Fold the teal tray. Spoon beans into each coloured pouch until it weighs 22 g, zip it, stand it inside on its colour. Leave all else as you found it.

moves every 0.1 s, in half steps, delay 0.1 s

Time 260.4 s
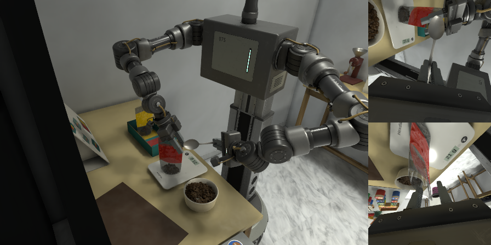C533 R499667459552584485528500596036e437594524 L528645444462540584490409539009e617594394

R488498505
R468500510
R448500515
R441500518
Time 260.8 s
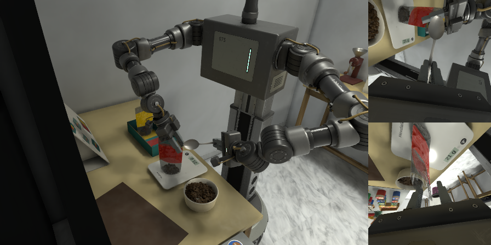C533 R497667460552584485528500596036e436593526 L528645444462540584490408539009e617594394

R438500518
R445500517
R460500512
R481500506
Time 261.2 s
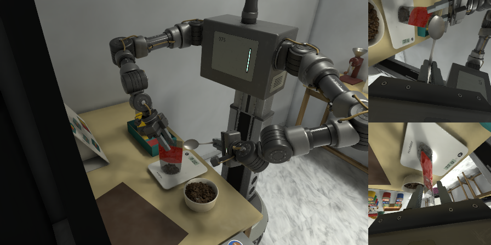C533 R485667464552584485528500596036e432592532 L528645444462540584490409539009e617594394

hold
hold
hold
hold
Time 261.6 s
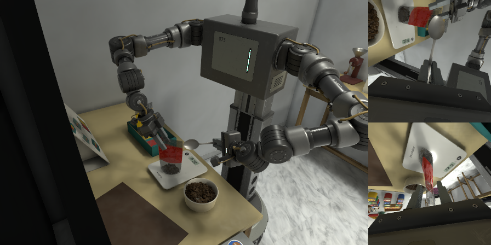C533 R483667464552584485528500596036e431592533 L528645444462540584490409539009e617594394

hold
R500498500500500500464
hold
hold
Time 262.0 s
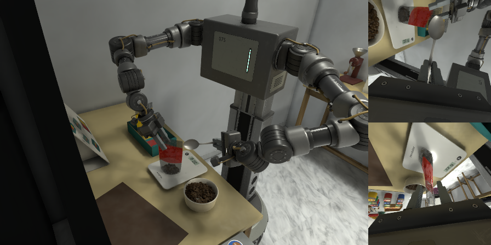C533 R483667464552584485528500596035e431592533 L528645444462540584490409539009e617594394

hold
hold
hold
hold
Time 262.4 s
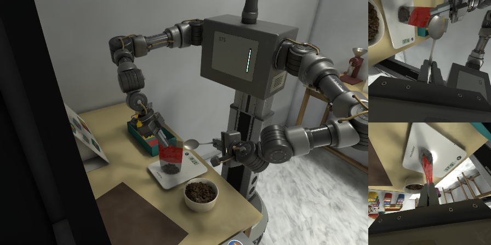C533 R483667464552584485528500596002e431591533 L528645444462540584490409539009e617594394

hold
hold
hold
hold
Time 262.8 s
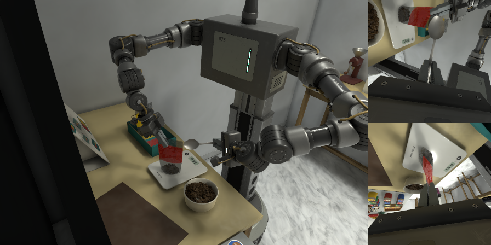C533 R483667464552584485528500596002e431591533 L528645444462540584490409539009e617594394

hold
R500500500500500500524
hold
hold
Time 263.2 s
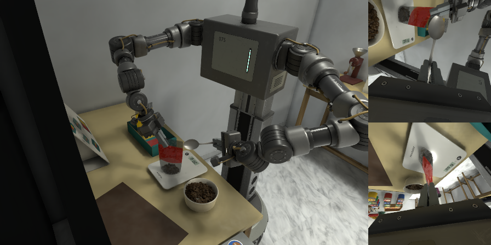C533 R483667464552584485528500596002e431591533 L528645444462540584490409539009e617594394

hold
hold
R509500498
R520500495
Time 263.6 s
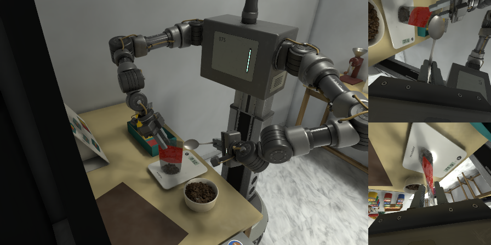C533 R483667464552584485528500596026e431592533 L528645444462540584490409539009e617594394

R529500493
R527500491
R519500494
hold
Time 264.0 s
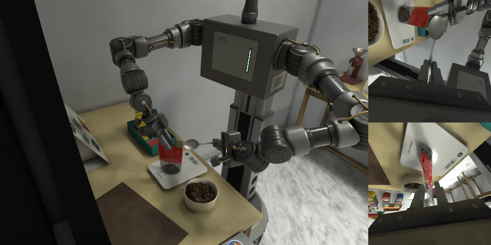C533 R487667463552584485528500596026e433592531 L528645444462540584490409539009e617594394

hold
hold
hold
hold
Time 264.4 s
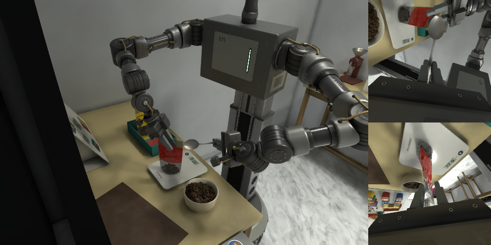C533 R488667463552584485528500596026e433593530 L528645444462540584490409539009e617594394

hold
hold
hold
R501498501500500500474
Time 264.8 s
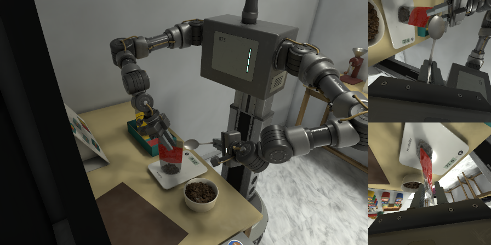C533 R488667462552584485528500596026e433593530 L528645444462540584490409539009e617594394

hold
R500500500
hold
hold
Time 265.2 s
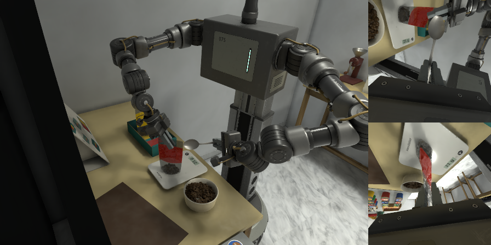C533 R488667463552584485528500596004e433593530 L528645444462540584490409539009e617594394

hold
hold
hold
hold
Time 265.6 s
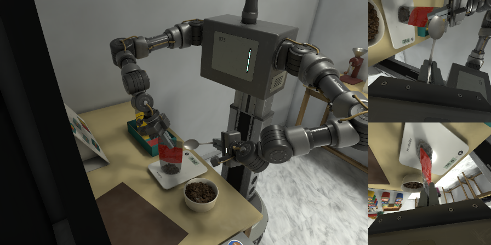C533 R488667463552584485528500596002e433593530 L528645444462540584490409539009e617594394

hold
hold
hold
hold
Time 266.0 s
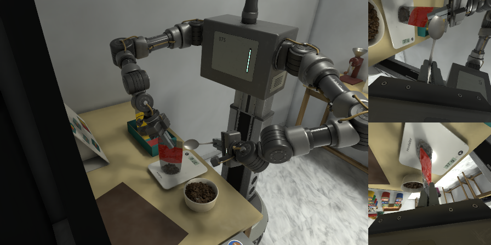C533 R488667463552584485528500596002e433593530 L528645444462540584490409539009e617594394

hold
hold
hold
hold
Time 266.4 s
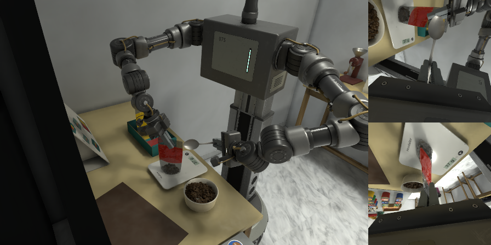C533 R488667463552584485528500596002e433593530 L528645444462540584490409539009e617594394

hold
hold
hold
hold
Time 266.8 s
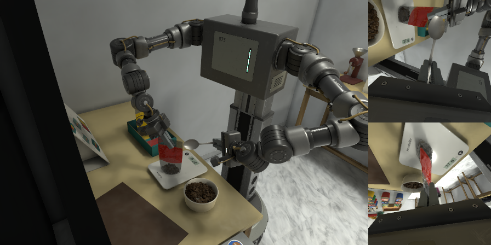C533 R488667463552584485528500596002e433593530 L528645444462540584490409539009e617594394

hold
hold
hold
hold
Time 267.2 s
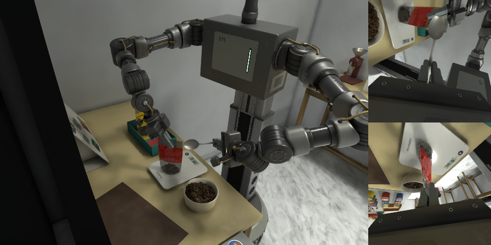C533 R488667463552584485528500596002e433593530 L528645444462540584490409539009e617594394

hold
R500490500
R500478500
R500462500
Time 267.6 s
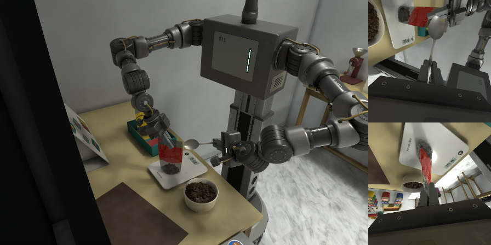C533 R488666463552584485528500596002e433592530 L528645444462540584490409539009e617594394

R501454501
R500450503
R500452506500498500500e494464503
R497464514500494500500
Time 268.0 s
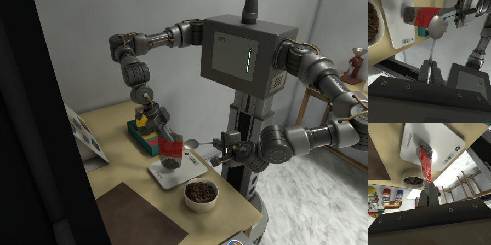C533 R488658463552584485528500596002e432588531 L528645444462540584490408539009e617594394

R493476528500488500500
R489482545501480499500
R483478559501472499500
R480476573500466500500
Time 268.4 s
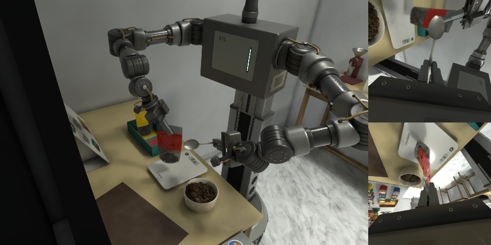C533 R487652468553584489520500598002e430582534 L528646444462540584490408539009e617593394

R475476585500460500500
R472476591500458500500
R469480593501456499500
R466486593501456499500e488464535
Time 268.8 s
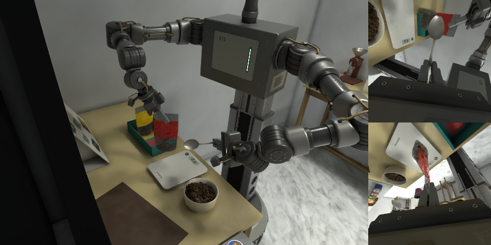C533 R482648483554584502495500600002e427576541 L528645444462540584490408539009e617593394

R466490593500458500500e491464535
R464494592500460500500e494460535
R465498586500462500500e499454528
R468504572503466500500e501464516
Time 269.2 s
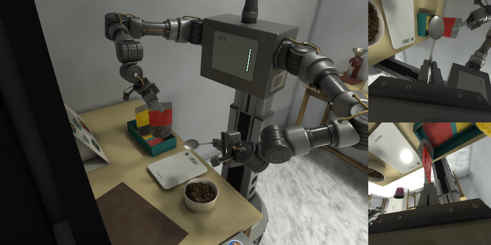C533 R475645501552584517467501595002e425569549 L528645444462540584490408539009e617593394

R475504558501472501500e499474514
R481506542501480501500
R487504528500486500500
R494502514
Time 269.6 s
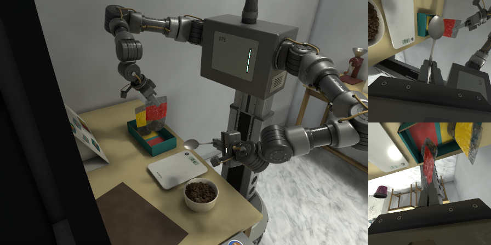C533 R470646514547584527450500586002e425564552 L528646444462540584490409539009e617594394

hold
hold
R500500500
hold
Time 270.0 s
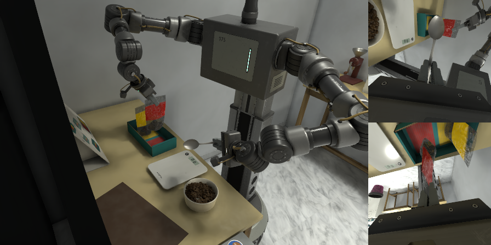C533 R469647515546584529447500585002e425564552 L528645444462540584490409539009e617593394

hold
hold
hold
hold
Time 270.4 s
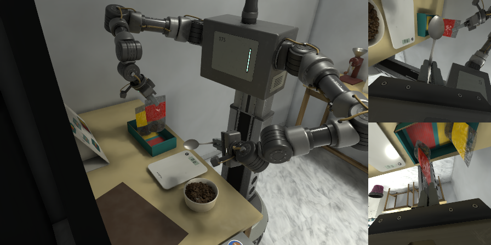C533 R469647515546584529447500585002e425564553 L528645444462540584490409539009e617593394

hold
hold
hold
hold
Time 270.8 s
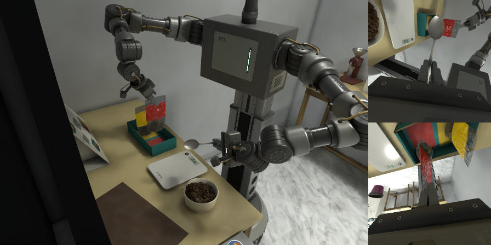C533 R469647515546584529447500585002e425564553 L528645444462540584490409539009e617593394

hold
hold
hold
hold
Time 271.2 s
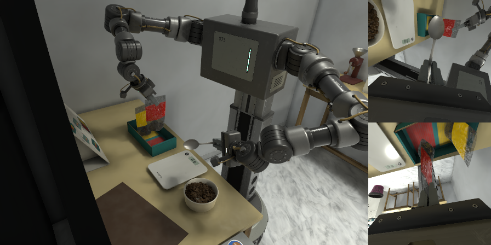C533 R469647515546584529447500585002e425564553 L528645444462540584490409539009e617593394

hold
hold
hold
hold
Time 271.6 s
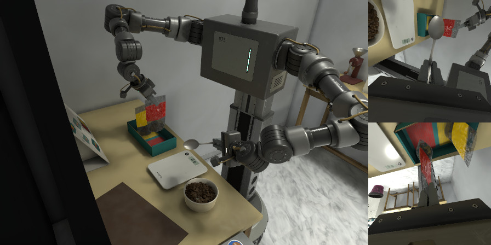C533 R469647515546584529447500585002e425564553 L528645444462540584490409539009e617593394

hold
hold
hold
hold
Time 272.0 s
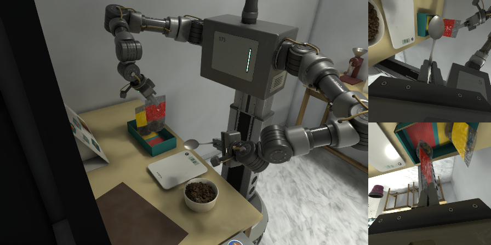C533 R469647515546584529447500585002e425564553 L528645444462540584490409539009e617593394

hold
hold
hold
hold
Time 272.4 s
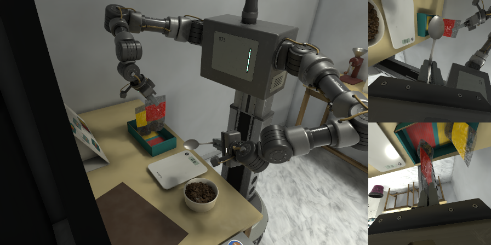C533 R469647515546584529447500585002e425564553 L528645444462540584490409539009e617593394

hold
hold
hold
hold
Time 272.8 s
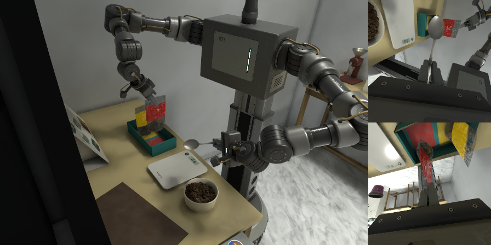C533 R469647515546584529447500585002e425564553 L528645444462540584490409539009e617593394

hold
hold
R500514500
R500532500
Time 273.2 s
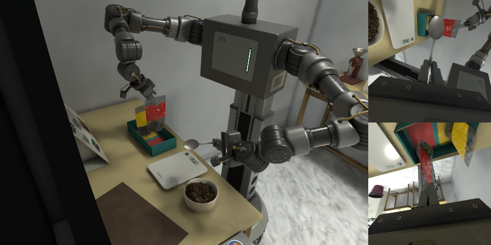C533 R469647515546584529447500585002e425564553 L528645444462540584490409539009e617593394

R500550500
R499558499
R500564500 L500500500
R500564500
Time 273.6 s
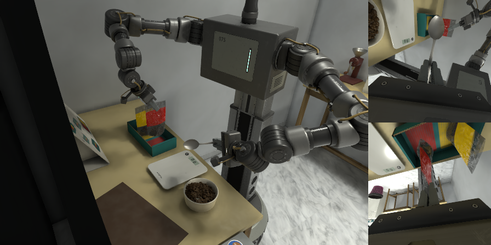C533 R469655515547584529447500585002e424569551 L528645444462540584490409539009e617593394

R500558500
R500550500
R500538500
R500530500
